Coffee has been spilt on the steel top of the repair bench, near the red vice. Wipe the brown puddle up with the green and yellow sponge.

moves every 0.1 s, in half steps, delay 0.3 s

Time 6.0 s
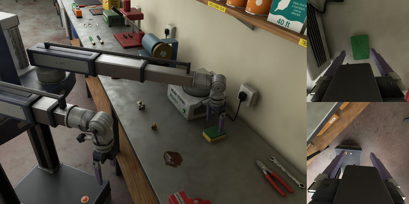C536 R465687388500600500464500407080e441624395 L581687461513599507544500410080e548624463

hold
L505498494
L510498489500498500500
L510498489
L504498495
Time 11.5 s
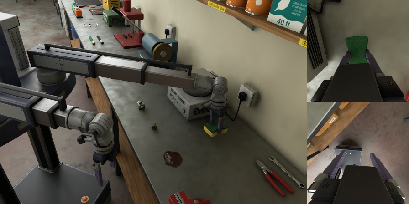C536 R465688388500600500464500407080e441625395 L582687459514599507545500411046e549625461

L402498468
L402498468
L402498468499500502500
L402498468
L402498468
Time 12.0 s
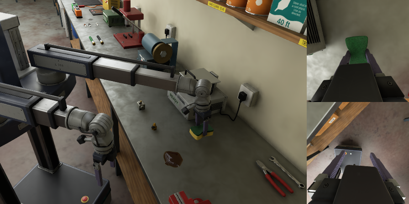C536 R465688388500600500464500407080e441626395 L562688452514599507545500411046e531626456

L402498470
L402498470
L404498469
L414498471
L430498476
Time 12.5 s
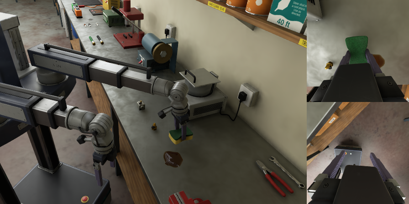C536 R465688388500600500464500407080e441626395 L537688444514599507545500411046e507626450

L450498483
L471498491
L488498497
hold
hold
